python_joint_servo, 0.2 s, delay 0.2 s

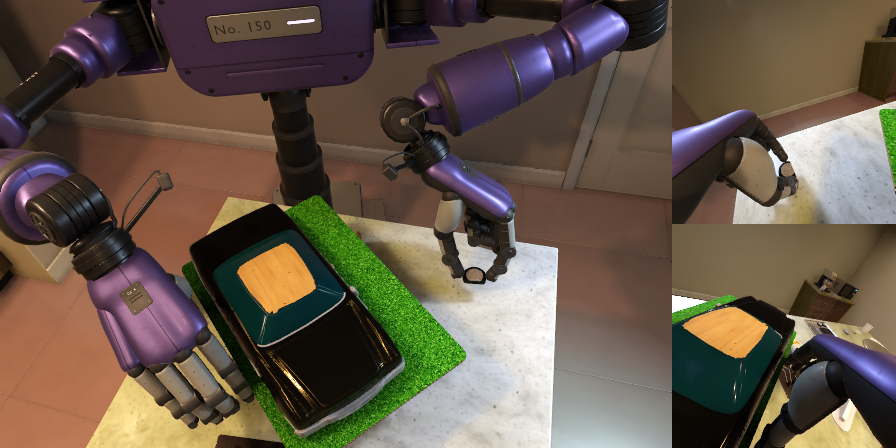R joints 93 31 -76 87 -99 66 -153, 869 -84 143, -10 14 -98, 84 54 -1, 168, tips 27 -19 216, 37 183 218, 7 183 219, -22 184 213, -49 181 180. L joints 114 50 -113 132 60 -105 163, 680 405 66, 38 -5 -92, -23 -97 -4, 19, tips 26 -54 217, 26 -120 219, 11 -78 116, -18 -72 103, -38 -71 93. Torso joints 416. Camera 1324 197 971, -66 -6 -75, 2 100 -9
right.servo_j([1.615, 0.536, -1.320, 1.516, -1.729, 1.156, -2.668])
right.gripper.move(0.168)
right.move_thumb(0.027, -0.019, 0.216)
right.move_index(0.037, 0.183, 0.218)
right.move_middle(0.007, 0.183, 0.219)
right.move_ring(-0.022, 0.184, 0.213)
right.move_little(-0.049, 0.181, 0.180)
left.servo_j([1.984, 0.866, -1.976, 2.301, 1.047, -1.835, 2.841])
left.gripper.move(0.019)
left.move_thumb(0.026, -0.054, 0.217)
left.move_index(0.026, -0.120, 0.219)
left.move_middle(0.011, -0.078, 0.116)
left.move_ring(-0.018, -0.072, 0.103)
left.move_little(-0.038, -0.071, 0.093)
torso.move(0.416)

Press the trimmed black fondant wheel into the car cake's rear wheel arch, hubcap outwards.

right.servo_j([1.612, 0.537, -1.322, 1.517, -1.732, 1.153, -2.667])
right.move_thumb(0.027, -0.019, 0.217)
right.move_index(0.037, 0.182, 0.218)
left.servo_j([2.122, 1.036, -2.055, 2.446, 0.809, -1.638, 2.396])
left.gripper.move(0.004)
left.move_thumb(0.027, -0.059, 0.216)
left.move_index(0.027, -0.116, 0.218)
left.move_middle(0.011, -0.077, 0.116)
left.move_ring(-0.018, -0.073, 0.102)
left.move_little(-0.037, -0.071, 0.093)
torso.move(0.418)
